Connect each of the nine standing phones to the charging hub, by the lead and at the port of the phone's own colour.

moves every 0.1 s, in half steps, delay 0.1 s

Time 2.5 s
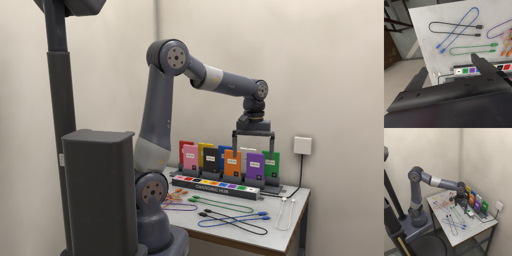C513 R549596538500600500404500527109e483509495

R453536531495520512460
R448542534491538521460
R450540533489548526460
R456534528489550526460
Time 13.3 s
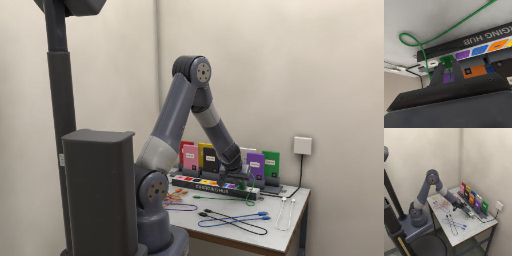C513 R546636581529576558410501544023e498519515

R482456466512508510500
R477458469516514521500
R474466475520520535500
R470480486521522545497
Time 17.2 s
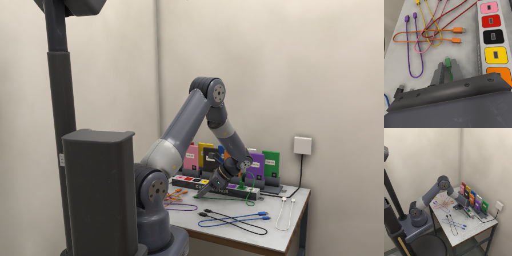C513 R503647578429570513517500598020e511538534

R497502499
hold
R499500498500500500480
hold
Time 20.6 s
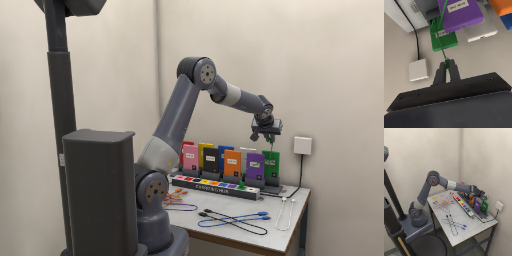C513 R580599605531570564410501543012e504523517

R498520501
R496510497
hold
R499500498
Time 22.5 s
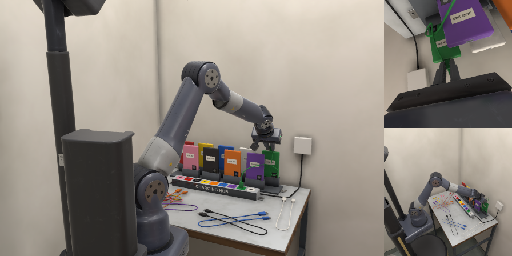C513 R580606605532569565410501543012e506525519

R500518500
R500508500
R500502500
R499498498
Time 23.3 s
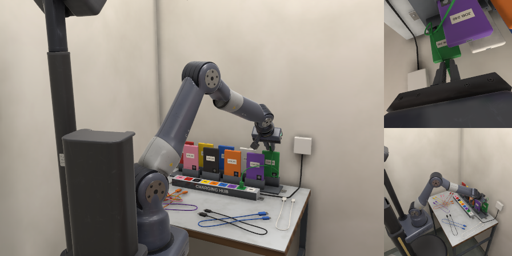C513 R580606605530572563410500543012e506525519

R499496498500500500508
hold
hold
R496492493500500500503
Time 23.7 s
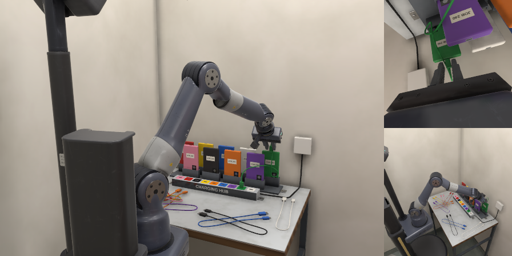C513 R580605605530572563410500543020e506525519

R491480482
R485466467502500499503
R478454453502502499500
R470454439505512506500
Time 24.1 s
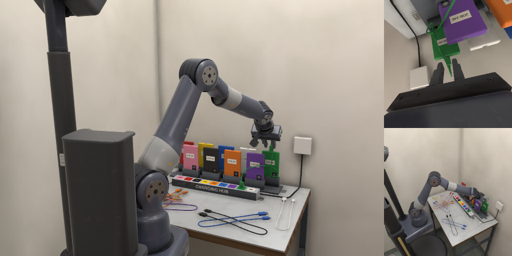C513 R578600600531571563410500544023e501520513

R468468431510524520500
R468482431516534530500
R472492438518538534500
R475498443520538535500
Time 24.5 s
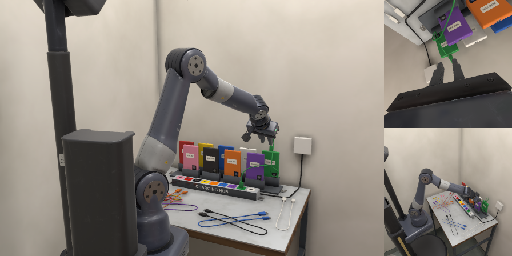C513 R571594585532570564422482559023e492513503

R477500447521538536500
R479502452521538536500
R481502456519538535500
R481502456520538535500
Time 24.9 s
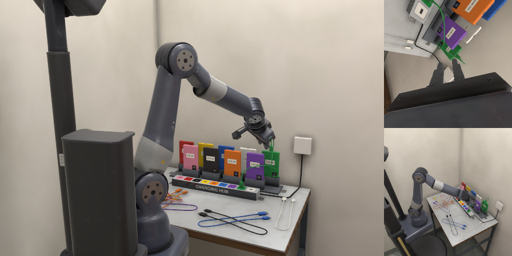C513 R566595574532569565450453573023e487510497

R482504457520538535500
R483506459520538535500
R487508462520538535500
R490510463520538535500
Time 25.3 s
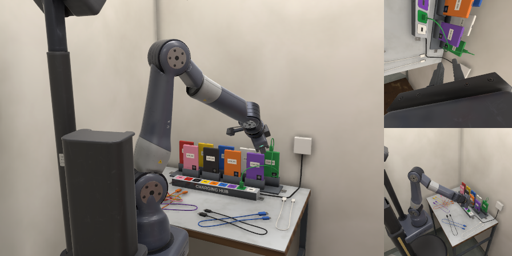C513 R562596565533567567487433573023e482509492

R491512462520538535500
R494516463520538535500
R498520465519538535500
R502524470519538535500
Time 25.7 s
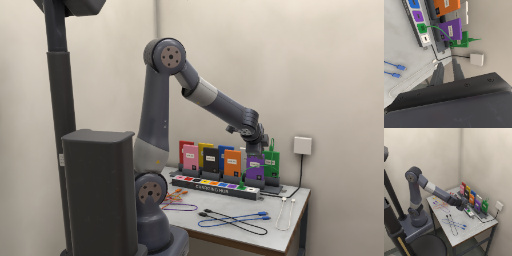C513 R561599557534565567527424560023e481508490

R507528474520538535500
R512532476520538535500
R515532481519536535500
R518534486519536537500
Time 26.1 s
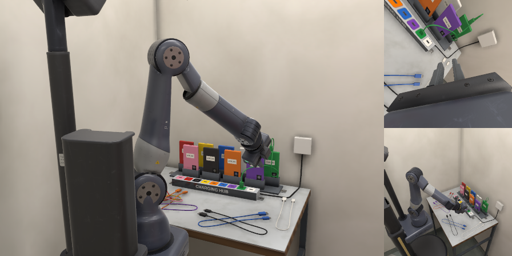C513 R563605551536565567561429535023e486509491

R522536491521536536500
R526538493521536536500
R526540498521538536500
R528540501520538535500
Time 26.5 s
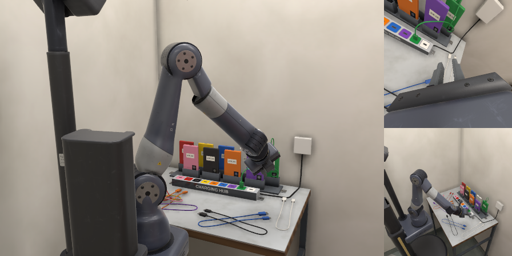C513 R568613550536564568585447505023e496513493

R532542501520536535500
R538542512523534535500
R544540529525536534500
R542546541520528530500
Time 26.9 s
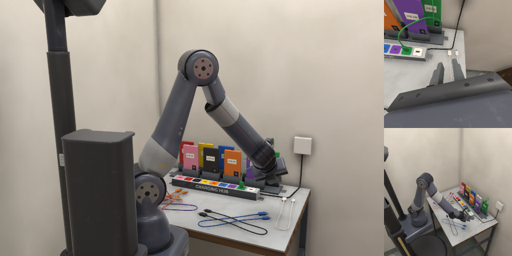C513 R576623552537563568593474473023e508519497

R532558544512516523500
R520558535506506515500
R509544518502502508500
R504526507
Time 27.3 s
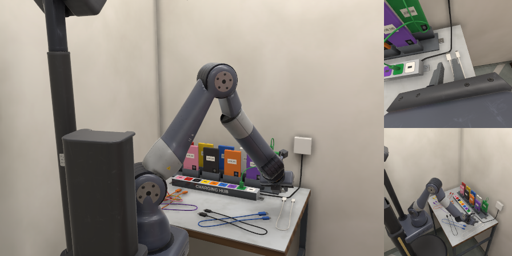C513 R583634560534563569592492462023e520528503

R499512503498498501500
R498504501
R500500500500500500500
hold
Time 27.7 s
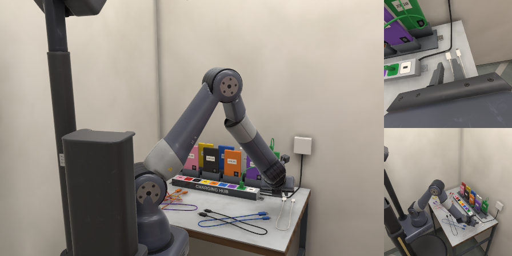C513 R583637561533564569592493462023e521529504

hold
R497498499
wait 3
R506512511502496504500
R514524522505494509500
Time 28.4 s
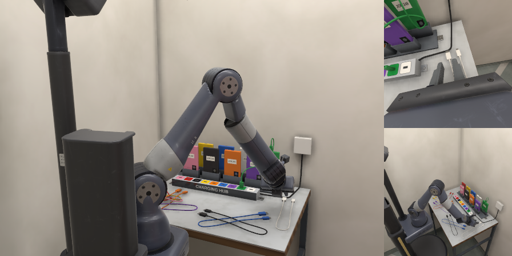C513 R583637561533564569592493463023e522530504

R518534529503494510500
R516534535502496508500
R512528532502498504500
R508522525
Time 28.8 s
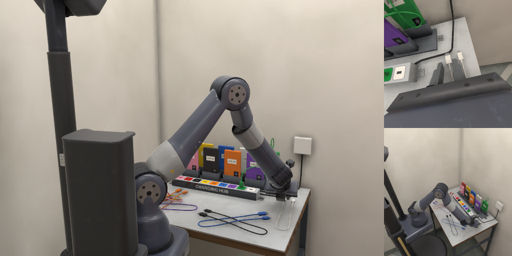C513 R587645568526564572594500466023e528538508

R505512513
R501504506
hold
R498500501500500500477
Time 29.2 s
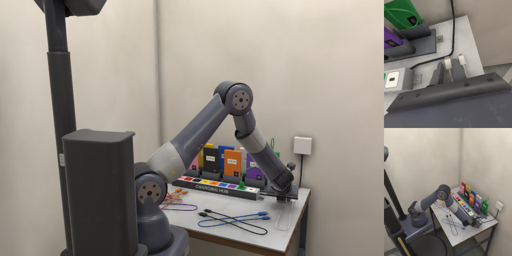C513 R588647571526564572594500466023e529540510

hold
R500500500
hold
hold
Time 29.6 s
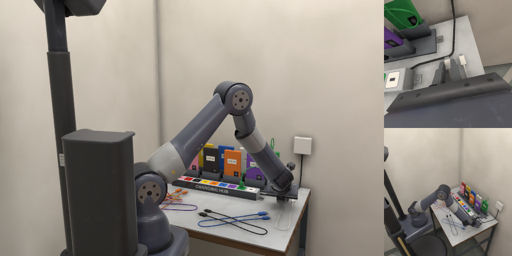C513 R587647571526564572594500466015e529540510

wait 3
R500478500503500496500
R499452498503498492500
R493434490496490479500
R488428481491482469500
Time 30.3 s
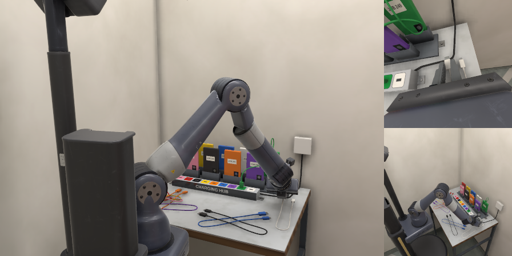C513 R587639570529562573595492469015e525534508

R481442467482476462500
R472464456477472460500
R471482452475470461500
R471490454473468462500
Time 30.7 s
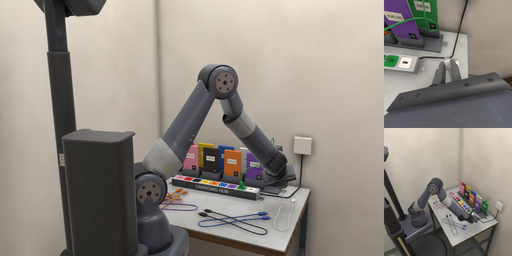C513 R582630561533564569592461492015e516525502

R472496458472468463500
R471496461473468465500
R467496467473466466500
R466496473473464466500
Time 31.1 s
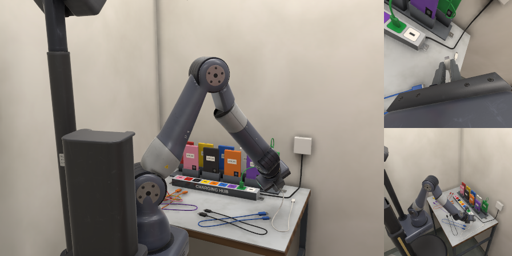C513 R576629553535568564576439524015e509520499

R464494483473462466500
R463490490475462466500
R464490496476460467500
R463490503477460469500
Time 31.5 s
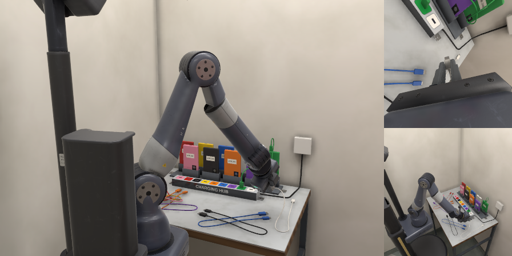C513 R568627550535571561547430554015e503516497

R463490508477458469500
R467490510479458468500
R469492514480458470500
R471492518482460469500
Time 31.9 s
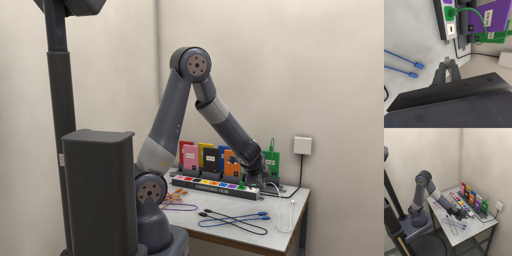C513 R560625552533573560510434575015e497514497

R472490519482458469500
R473490521482458469500
R474490525482458469500
R479492529483458468500
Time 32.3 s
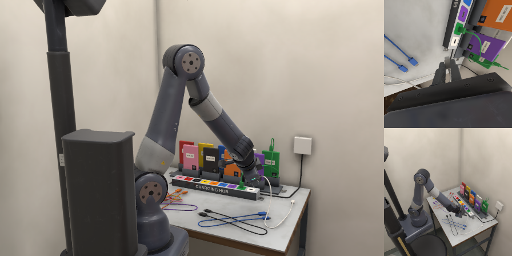C513 R554623557532574560470448580015e492512498

R485492532483458468500
R489492535483458468500
R498492539484458465500
R506496542484458465500
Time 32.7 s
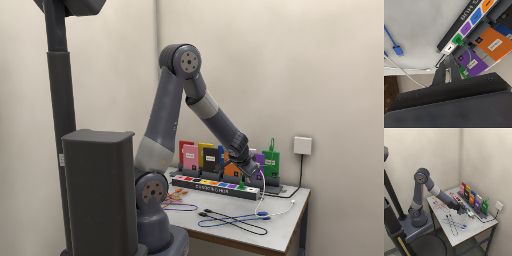C513 R552622565532573561435470570015e491512501

R511500546484458465500
R514506549485460467500
R515526542485466476500
R510544533485472485500
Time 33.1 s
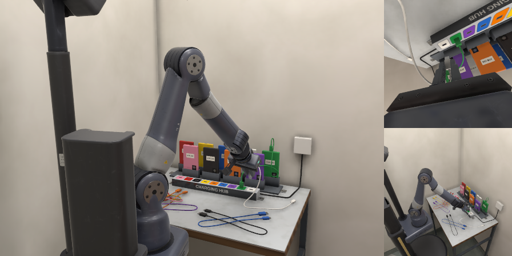C513 R555624575531573561413495549015e496516507

R507544519490484494500
R503534505496496500500
R500518500498500501500
R497508499498500501500
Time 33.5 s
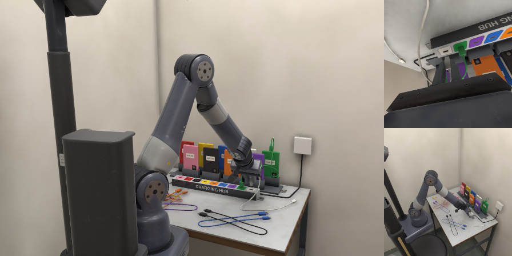C513 R556632578528575559410500543015e501520512

R499502498
hold
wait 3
R499506498
R498512496
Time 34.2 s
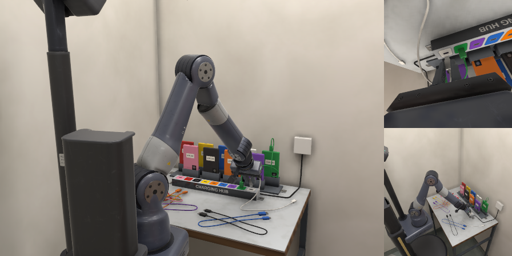C513 R556632578528576559410500543015e502520513

R499514498499502498500
R499512498
R497512499500500500500
R499512498
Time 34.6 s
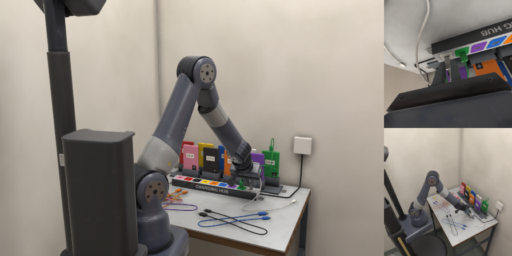C513 R556635578529576559410501544015e503521514

R499518498
R499524498
R499528498
R499530498
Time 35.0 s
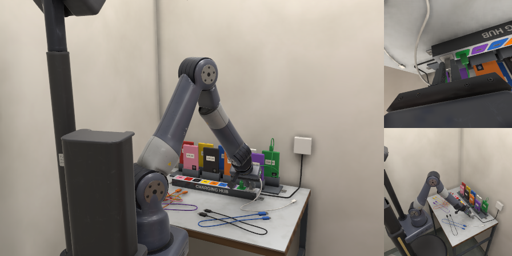C513 R556637578529575560410500543015e505522515

R499526498
hold
R499518498
R499508498
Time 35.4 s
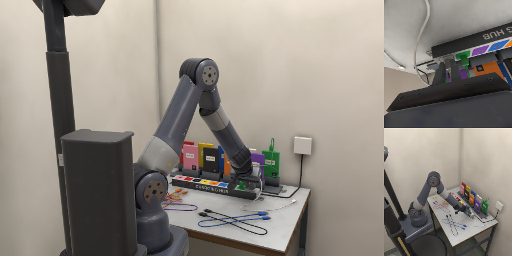C513 R556637578529574560410501543015e505522515

R499502498
R499496498
hold
hold
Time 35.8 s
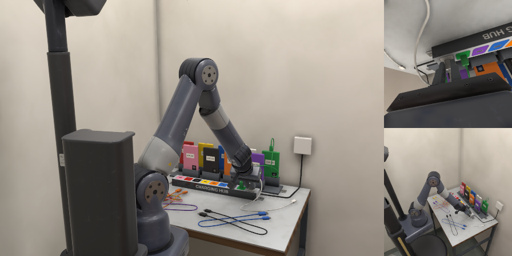C513 R556637578529576559410500544015e504522515

R499498498
hold
hold
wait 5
R499498498500500500510
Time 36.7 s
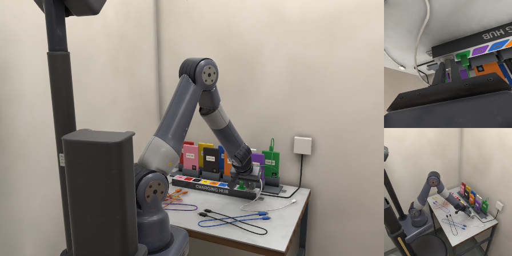C513 R556637578529576559410500544015e504522515

R499498498500500500508
R499500498500500500506
R496492493
R491476482500500500495
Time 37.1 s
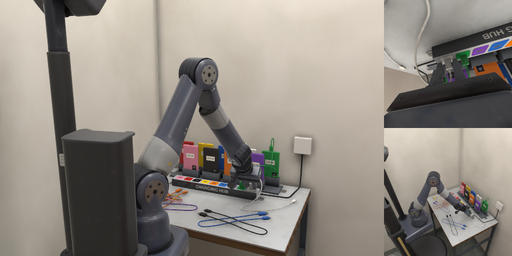C513 R556637577529576558410500544026e504522514

R486458469496498497500
R481448460491498491500
R480454458484490481500
R484466461474480473500
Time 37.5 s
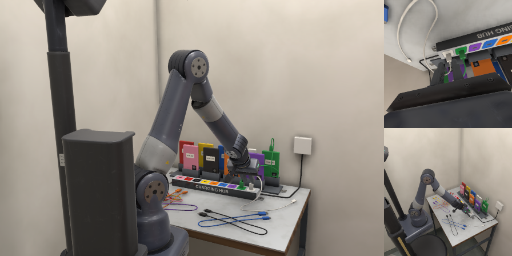C513 R552627569532577554409510540021e494514506

R489478465471474470500
R492488468474472471500
R499498469474470473500
R505502470474470475500
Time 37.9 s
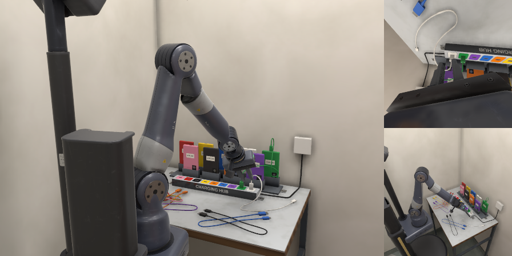C513 R550624562540580546408536516021e487511502

R511502474475470477500
R517502476476470476500
R520502478475470474500
R521502480475468474500
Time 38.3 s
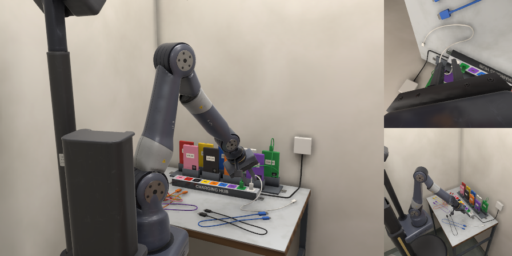C513 R554624557545580540416553487021e487511501

R522504482474464475500
R527504482473462474500
R528504481472460472500
R528502481472458472500
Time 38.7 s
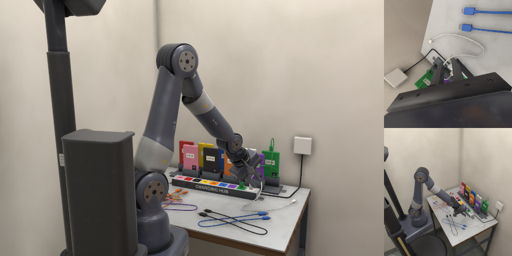C513 R559625553550578537437562454021e490512501

R529502482471458470500
R529502482472460472500
R527502483472460472500
R528502485472462472500
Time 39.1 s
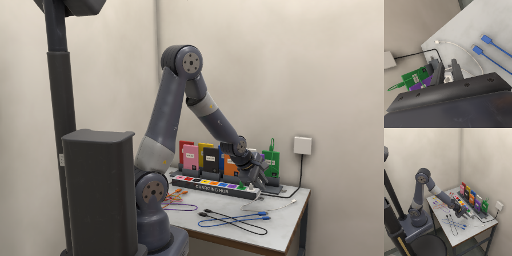C513 R565626550555575537470559425021e493513502

R529502487470464473500
R528502490469464471500
R527502491473468474500
R523502492478472480500
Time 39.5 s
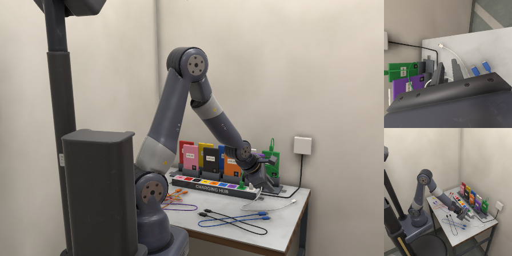C513 R572627548560571536503543410021e497515502

R518500495483476484500
R516500496486478487500
R517500498488478486500
R521502501488474486500
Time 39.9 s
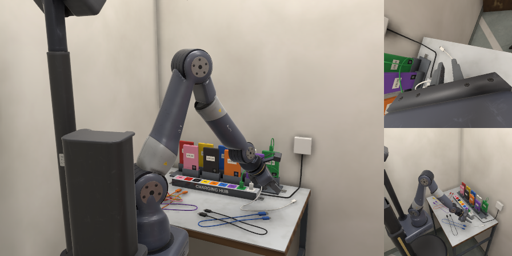C513 R576627547561569539524531408021e500516502

R526502507486468482500
R530502514483460475500
R530504523481456472500
R530508532482456473500
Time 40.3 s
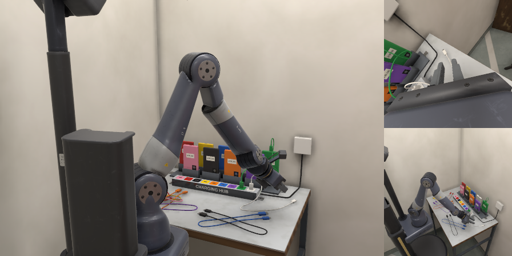C513 R582628550560564548553513416021e506519503

R527522534486460478500
R524540528495466482500
R517544520501478488500
R510536511
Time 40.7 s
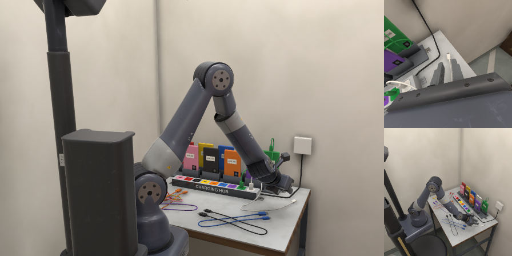C513 R587635557555559559573499432021e517527506

R503520505502498499500
R501510502
R500504500
hold
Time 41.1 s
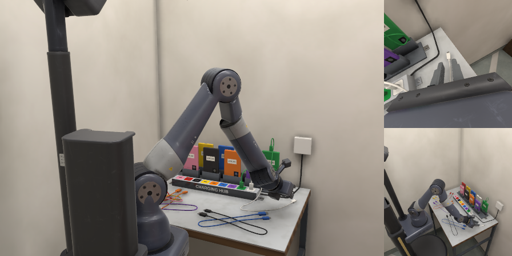C513 R588638558555559560574500433021e520530507

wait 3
R507510510500504500500
R517522520500508500500
R524528528500508500500
R526530529500506500500
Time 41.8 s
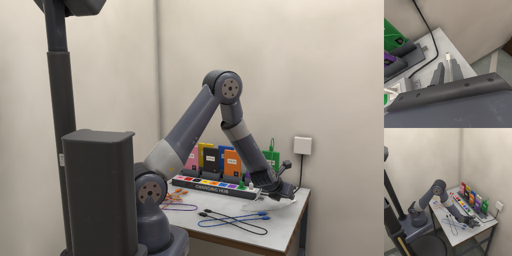C513 R591642561557559558571500430021e523533511

R525526526
R519518519
R512510510
R505504504
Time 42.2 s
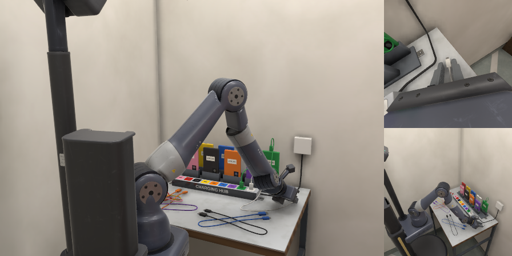C513 R596647566558559557570500429021e526539514

R501500502
hold
hold
R499500498500500500479
hold
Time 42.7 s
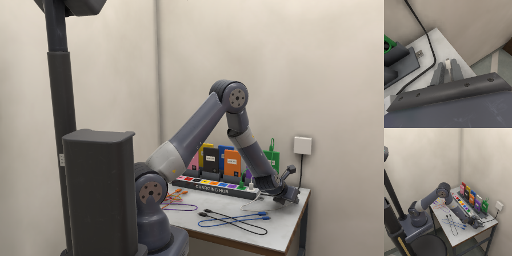C513 R596647566558559557570500429020e527539514

hold
hold
hold
hold
R499478498501500497500
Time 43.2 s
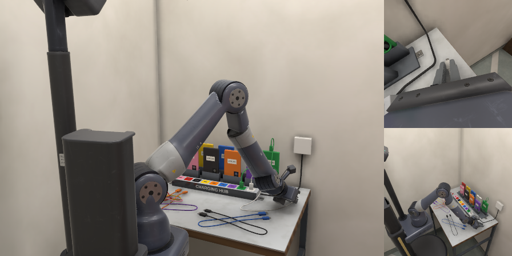C513 R596647566558559557570500429012e527539514

R498452496503502494500
R489426488506504495500
R480416474507510501500
R466430452511524512500
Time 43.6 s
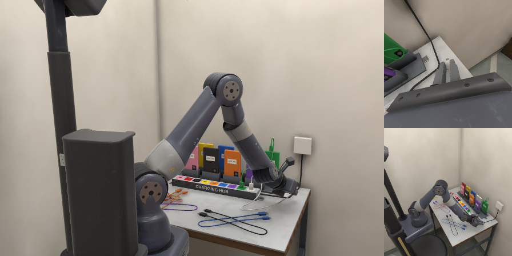C513 R594633563561555556567501426012e518529510

R452458437515536524500
R442470440518540529500
R435470453521542532500
R432466474523540531500
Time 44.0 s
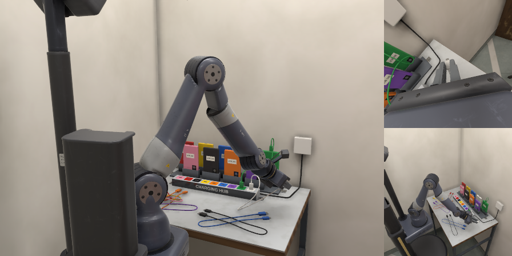C513 R582625551564561546541524412012e504518503

R432460490527538531500
R434458503531536529500
R438458510531534529500
R442460514532532531500
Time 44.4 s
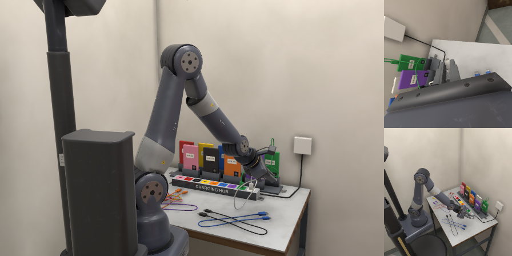C513 R567616551562566543507549413012e488511498

R444460518534532530500
R443460521534534530500
R445460524535534532500
R449460531535536532500
